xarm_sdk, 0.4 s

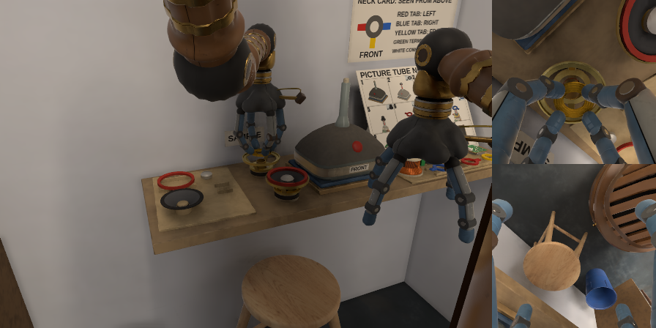R 313 -264 838, 0 0 -100, 0 100 0, 195, tips 0 -110 179, 109 0 179, 0 109 179, -109 0 179. L 720 -126 848, -1 1 -100, -100 -2 1, 38, tips 0 28 179, 31 1 180, 1 -30 180, -30 0 179. Camera -91 261 1180, 85 -36 -39, -40 -92 -2
right.set_servo_cartesian([312.9, -264.5, 837.8, 180.0, -0.1, 180.0])
right.set_gripper_position(850)
right.move_thumb(0.0, -109.6, 178.9)
right.move_index(109.4, 0.0, 179.0)
right.move_middle(0.0, 109.4, 179.0)
right.move_ring(-109.4, 0.0, 179.0)
left.set_servo_cartesian([719.8, -125.6, 848.1, 179.6, 0.5, -88.8])
left.set_gripper_position(164)
left.move_thumb(0.0, 27.7, 179.1)
left.move_index(30.8, 1.0, 179.7)
left.move_middle(1.0, -29.7, 179.5)
left.move_ring(-29.9, -0.2, 179.0)

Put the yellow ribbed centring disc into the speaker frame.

right.set_servo_cartesian([312.9, -263.9, 838.0, 180.0, -0.1, 180.0])
left.set_servo_cartesian([720.6, -127.1, 845.9, 180.0, -0.1, -88.9])
left.set_gripper_position(101)
left.move_thumb(0.0, 18.9, 175.3)
left.move_index(16.6, -0.5, 173.6)
left.move_middle(0.4, -15.7, 172.7)
left.move_ring(-17.5, 0.4, 173.3)
